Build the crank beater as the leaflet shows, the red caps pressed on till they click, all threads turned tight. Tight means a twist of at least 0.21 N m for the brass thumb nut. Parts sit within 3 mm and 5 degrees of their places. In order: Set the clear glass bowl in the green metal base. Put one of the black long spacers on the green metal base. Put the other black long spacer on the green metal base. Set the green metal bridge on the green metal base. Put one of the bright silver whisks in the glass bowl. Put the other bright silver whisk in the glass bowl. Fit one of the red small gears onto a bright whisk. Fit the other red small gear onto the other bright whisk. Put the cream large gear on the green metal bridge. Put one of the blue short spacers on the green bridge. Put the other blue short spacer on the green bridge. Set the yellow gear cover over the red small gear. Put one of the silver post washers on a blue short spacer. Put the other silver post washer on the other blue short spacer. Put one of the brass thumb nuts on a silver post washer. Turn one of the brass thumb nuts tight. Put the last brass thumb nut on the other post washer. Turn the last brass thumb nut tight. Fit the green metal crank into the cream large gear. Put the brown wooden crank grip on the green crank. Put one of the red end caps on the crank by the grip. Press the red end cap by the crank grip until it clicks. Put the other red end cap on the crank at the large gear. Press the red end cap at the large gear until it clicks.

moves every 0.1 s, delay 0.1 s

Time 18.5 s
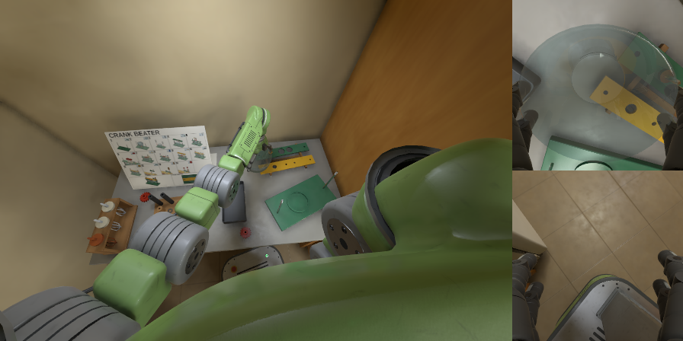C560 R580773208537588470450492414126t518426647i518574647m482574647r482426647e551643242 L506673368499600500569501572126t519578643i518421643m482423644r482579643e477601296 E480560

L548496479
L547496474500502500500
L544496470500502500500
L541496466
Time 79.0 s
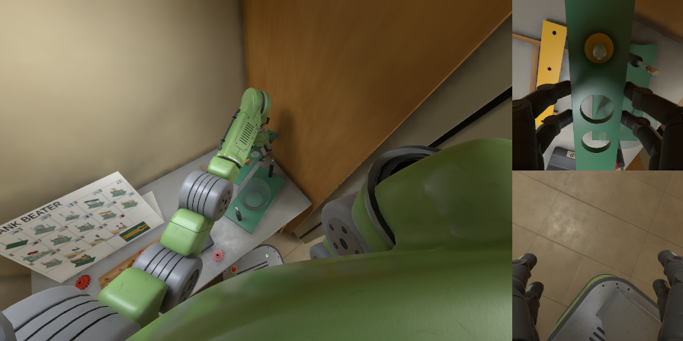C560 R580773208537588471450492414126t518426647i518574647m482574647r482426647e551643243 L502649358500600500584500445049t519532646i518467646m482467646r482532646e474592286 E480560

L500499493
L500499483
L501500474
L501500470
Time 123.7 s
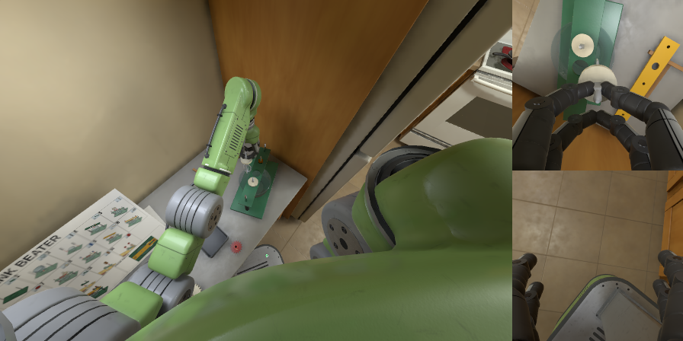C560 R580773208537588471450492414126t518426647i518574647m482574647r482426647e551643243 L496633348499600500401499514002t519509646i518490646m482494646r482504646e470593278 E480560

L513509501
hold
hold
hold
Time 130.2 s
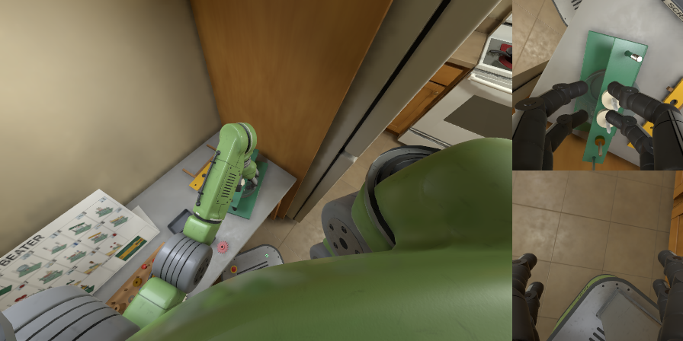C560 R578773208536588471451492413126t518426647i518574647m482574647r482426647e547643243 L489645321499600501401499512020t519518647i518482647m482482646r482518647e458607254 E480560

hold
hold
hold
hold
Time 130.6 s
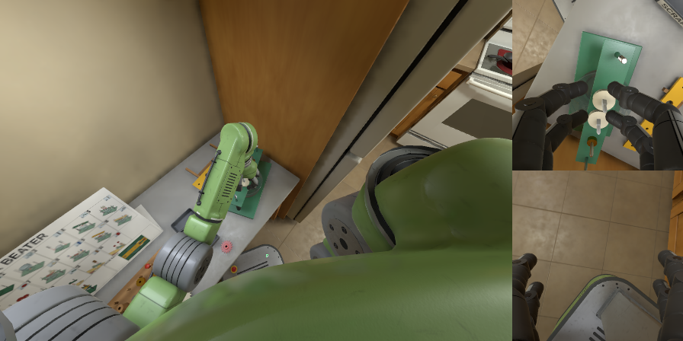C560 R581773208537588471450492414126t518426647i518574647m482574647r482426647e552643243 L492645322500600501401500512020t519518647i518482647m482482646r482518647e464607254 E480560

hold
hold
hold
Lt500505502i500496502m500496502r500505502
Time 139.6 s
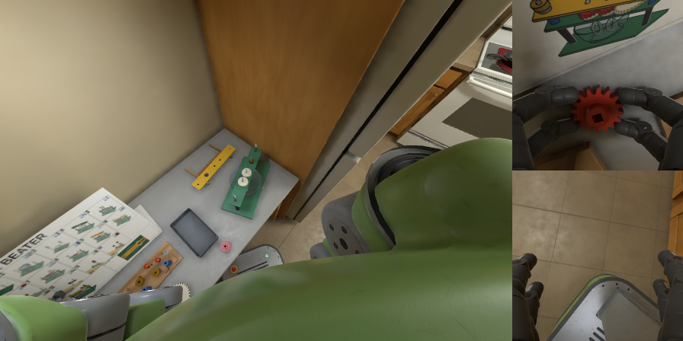C560 R581773208537588471450492414126t518426647i518574647m482574647r482426647e551643244 L349702214500600500591500541035t519526630i518475630m482475630r482525630e425633225 E480560

L500498500t500490496
L500493500
L500487500
L500484501
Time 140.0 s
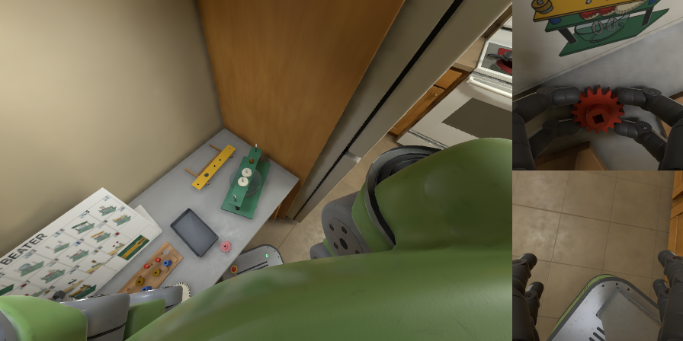C560 R581773208537588471450492414126t518426647i518574647m482574647r482426647e552643244 L349702214500600500591500541033t519525630i518476629m482476629r482524629e425633225 E480560

L501484501
L501489501
hold
hold
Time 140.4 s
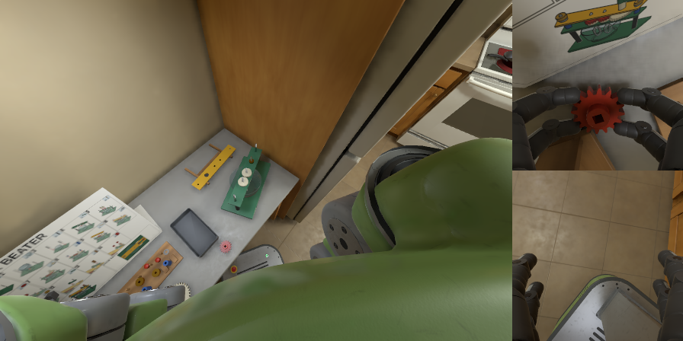C560 R581773208537588471450492414126t518426647i518574647m482574647r482426647e551643244 L349696214500600500591500541033t519525630i518476629m482476629r482524629e425632225 E480560

hold
hold
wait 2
L510492510500505500500e510506503
L521485521500511500500
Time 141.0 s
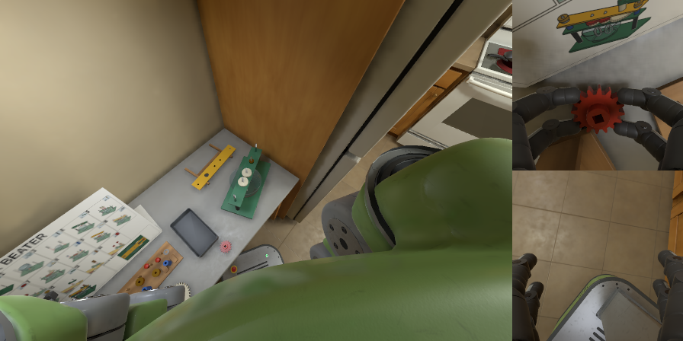C560 R581773208537588471450492414126t518426647i518574647m482574647r482426647e552643244 L349696214500600500592500540033t519525630i518476629m482476629r482524629e425632225 E480560

L530479532500517500500
L534477537500521500500
L536478541500524500500
L537481543500526499500
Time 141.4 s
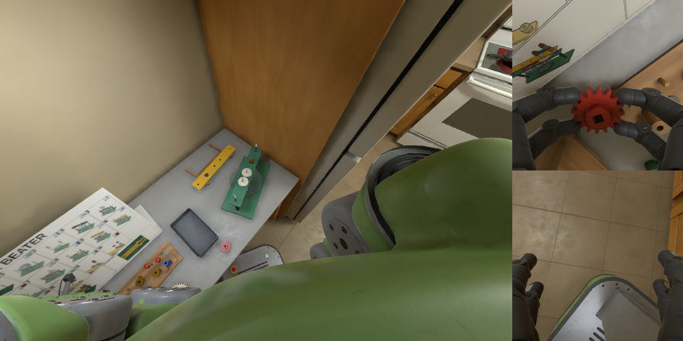C560 R581773208537588471450492414126t518426647i518574647m482574647r482426647e552643243 L361687227499600499599501516033t519525630i518476629m482476629r482524629e436633228 E480560

L536485544500528499500
L533488543501530499500e525491500
L531491542501531499500
L529493540501531499500t500489495i500515494
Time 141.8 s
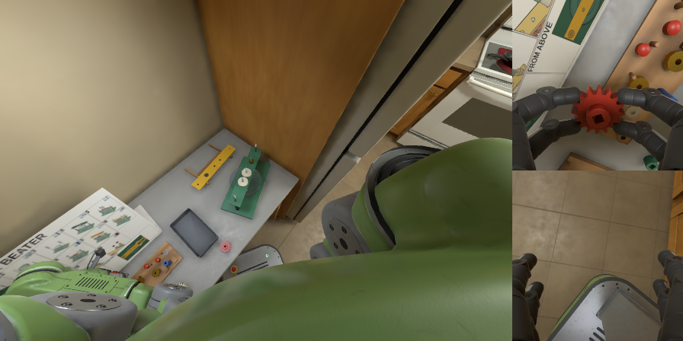C560 R581773208537588471450492414126t518426647i518574647m482574647r482426647e551643243 L375682244499600499597500477033t519525630i518476629m482476629r482524629e449632229 E480560

L527494539500530499500
L526495538500531499500
L525495536501531499500
L524495535501531499500
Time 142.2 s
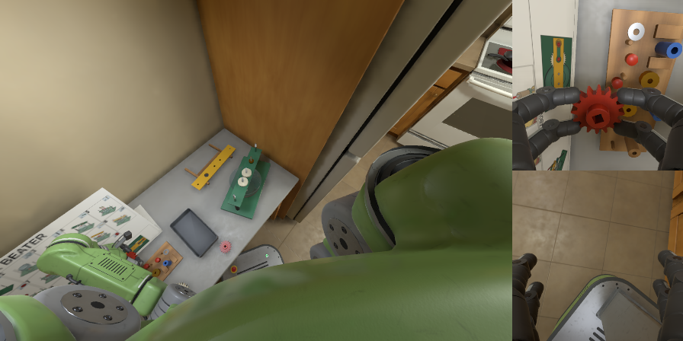C560 R581773208537588471450492414126t518426647i518574647m482574647r482426647e551643243 L386679260500600499579499438033t519525630i518476629m482476629r482524629e454629228 E480560

L523495534501530499500
L523495534500530499500
L522495533501530499500
L523496533501530499500
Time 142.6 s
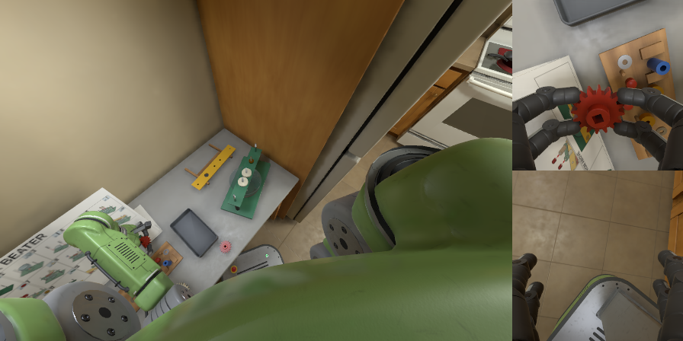C560 R581773208537588471450492414126t518426647i518574647m482574647r482426647e551643243 L395677273500600499545499411033t519525630i518476629m482476629r482524629e454628226 E480560

L524497531501530500500
L526498530500530500500
L527498529500530499500
L528498529501530499500
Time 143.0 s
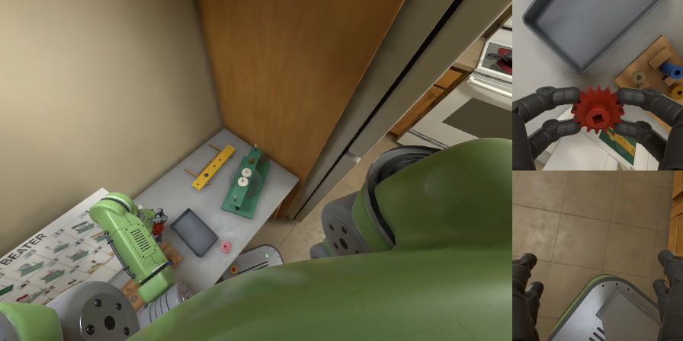C560 R581773208537588471450492414126t518426647i518574647m482574647r482426647e551643243 L406676286499600498504498400033t519525630i518476629m482476629r482524629e453627227 E480560

L529498527501530499500
L531499526500530500500
L533498525500530500500
L534497525501530499500
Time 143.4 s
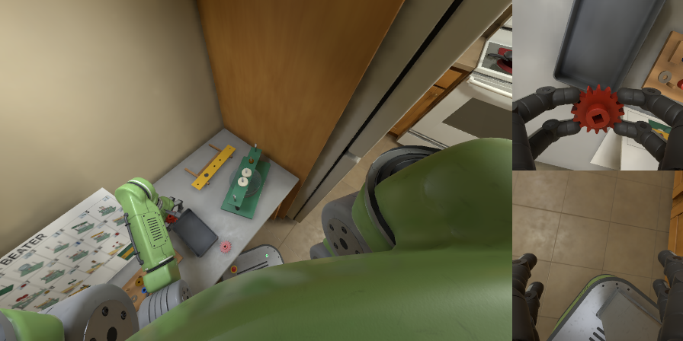C560 R581773208537588471450492414126t518426647i518574647m482574647r482426647e551643243 L418676297499600498462498408033t519525630i518476629m482476629r482524629e451626229 E480560

L535496525501530499500
L536495525500530499500
L538493526500530499500
L539490528500530499500
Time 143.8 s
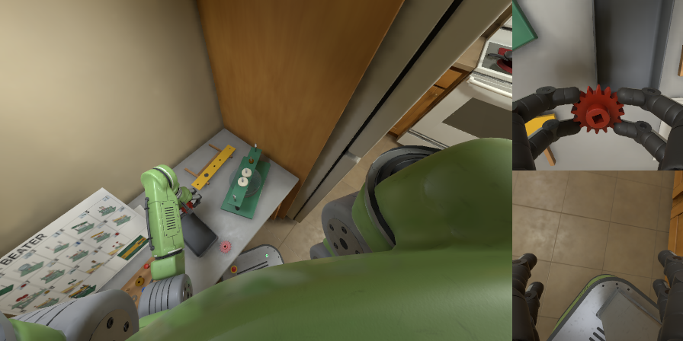C560 R580773208537588471450492414126t518426647i518574647m482574647r482426647e551643243 L433674307499600499427498432033t519525630i518476629m482476629r482524629e450625234 E480560

L540486531500530499500
L541483532501529499500
L542481533501528499500
L541479534501527500500
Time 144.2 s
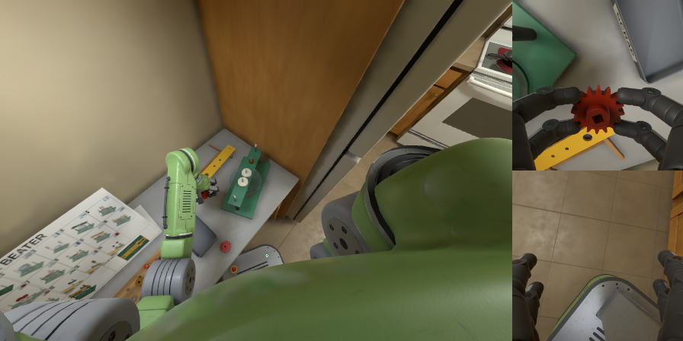C560 R580773208537588471450492414126t518426647i518574647m482574647r482426647e551643243 L449669320499600499405499468033t519525630i518476629m482476629r482524629e451622244 E480560

L542478533500526500500
L543478532500525499500
L544479531500524499500
L545480530501524499500
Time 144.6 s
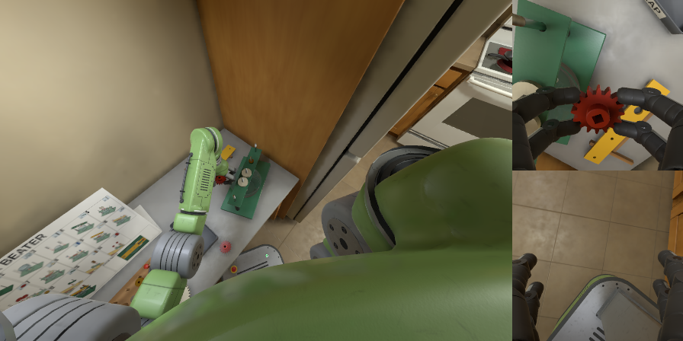C560 R580773208537588471450492414126t518426647i518574647m482574647r482426647e551643243 L467660333498600499400498505033t519525630i518476629m482476629r482524629e455615258 E480560

L547485527501524499500
L548490525501523499500
L544498520501520500500
L536504515501516500500e518491518
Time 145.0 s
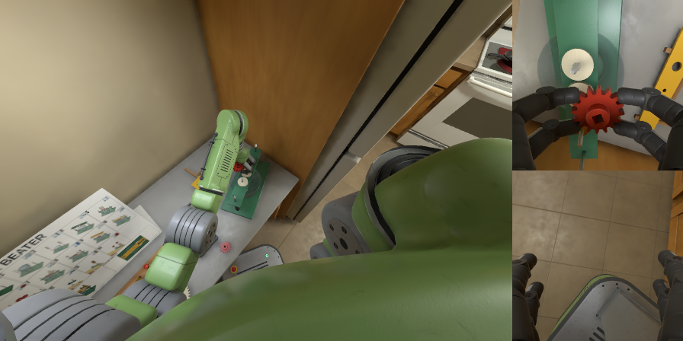C560 R580773208537588471450492414126t518426647i518574647m482574647r482426647e551643243 L486654344498600500407499537033t519525630i518476629m482476629r482524629e464608271 E480560

L521505508501509499500
L507502503501503499500
hold
hold
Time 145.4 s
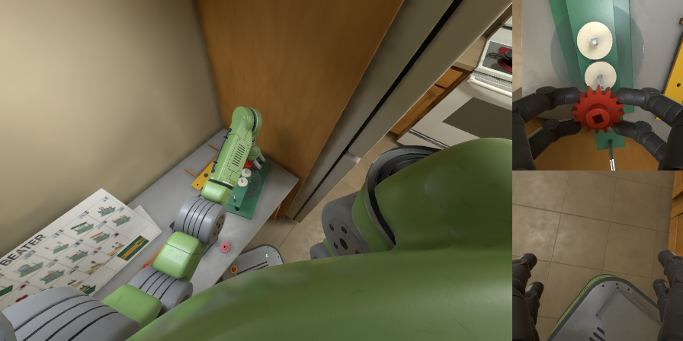C560 R580773208537588471450492414126t518426647i518574647m482574647r482426647e551643243 L494656348498600500412498548033t519525630i518476629m482476629r482524629e469605276 E480560

hold
Lt500489494m500516494r500483493
L498500498
L498501498
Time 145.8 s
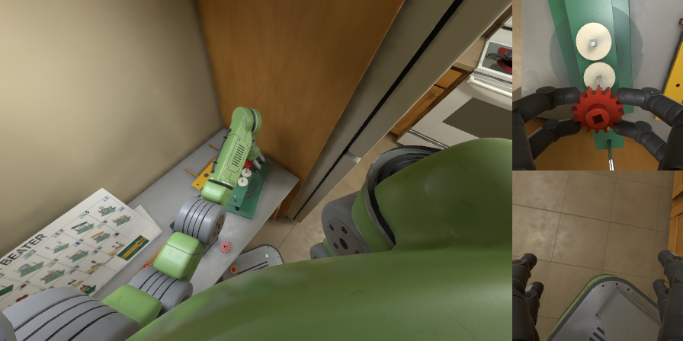C560 R580773208537588471450492414126t518426647i518574647m482574647r482426647e551643243 L494656348499600500412498547033t519525629i518476629m482475630r482524629e469606276 E480560

hold
hold
hold
L495503493500500499500
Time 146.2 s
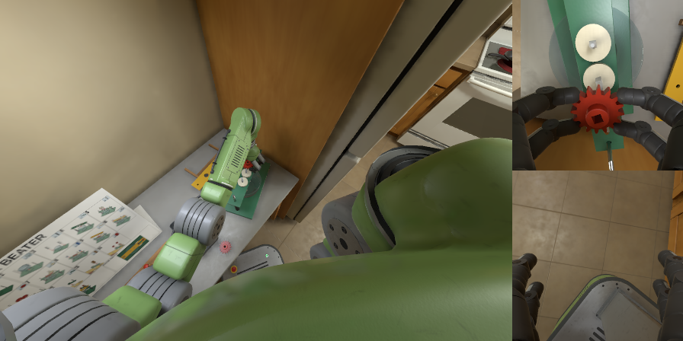C560 R580773208537588471450492414126t518426647i518574647m482574647r482426647e551643243 L494656347499600500412498547033t519525629i518476629m482475630r482524629e468606276 E480560

L491506489501500498500
L492505490501500498500
L496502495
L499503498
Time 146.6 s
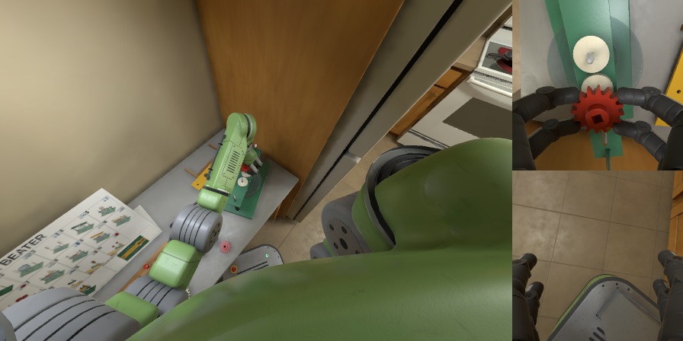C560 R580773208537588471450492414126t518426647i518574647m482574647r482426647e551643243 L491658345501600501412500547033t519525629i518476629m482475630r482524629e466609272 E480560

L500505500i501516493r501484493
L500506500i501516493m501517492r501484493
L499506500
hold
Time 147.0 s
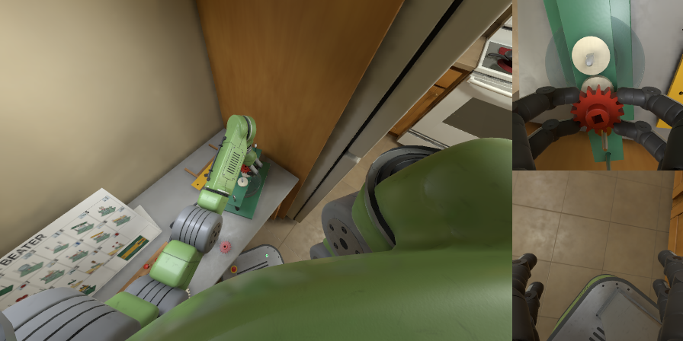C560 R580773208537588471450492414126t518426647i518574647m482574647r482426647e551643243 L491660345501600501412500547033t519525629i518476629m482475630r482524629e466610272 E480560

hold
hold
hold
L500505499
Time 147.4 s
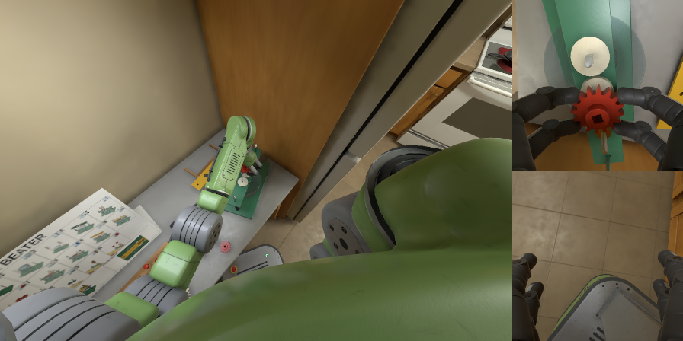C560 R580773208537588471450492414126t518426647i518574647m482574647r482426647e551643243 L491661345501600501412500547033t519525629i518476629m482475630r482524629e466610272 E480560

L500511499
L500513499
L499512499
L499512499
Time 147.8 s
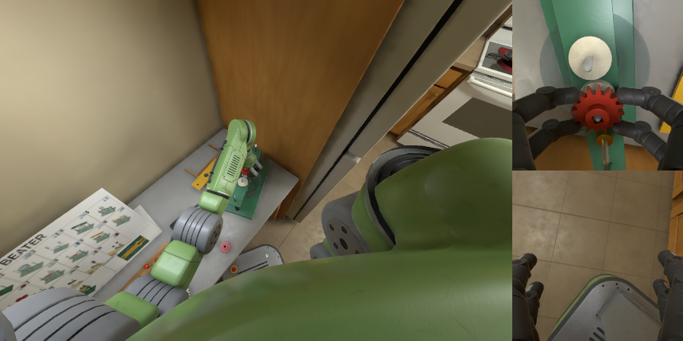C560 R580773208537588471450492414126t518426647i518574647m482574647r482426647e551643243 L491665345500600501412500547033t519525629i518476629m482475630r482524629e466612271 E480560

L499510499
L499506499
hold
hold
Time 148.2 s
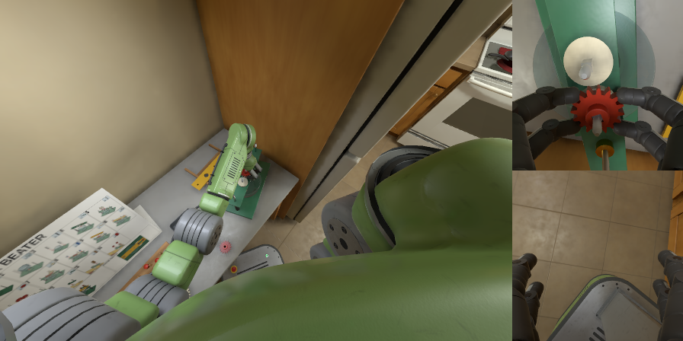C560 R580773208537588471450492414126t518426647i518574647m482574647r482426647e551643243 L491669345501600501412500547033t519525629i518476629m482475630r482524629e466614271 E480560

hold
Lt500495497i501509497m501509497r501491497
Lt500500501i500501500m500501500r500499500
Lt500501500i500499500m500499500r500501500
Lt500501500i500499500m500499500r500501500
Lt500502500i500498500m500499500r500501500
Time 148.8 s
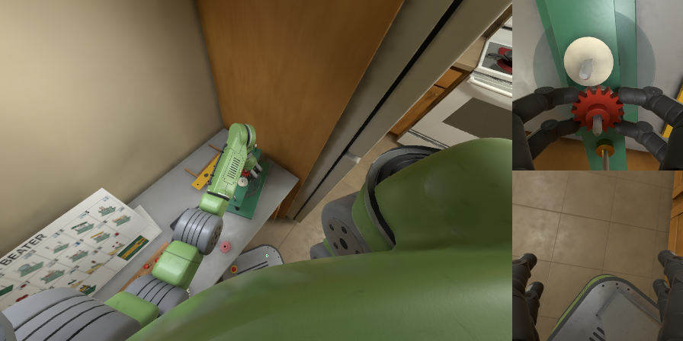C560 R580773208537588471450492414126t518426647i518574647m482574647r482426647e551643243 L491669345501600501412500547037t519527629i518474630m482473630r482526630e466614271 E480560

Lt500503500i500498500m500498500r500502500
Lt500505500i500495500m500495500r500505500
Lr500505500
Lt499502501
hold
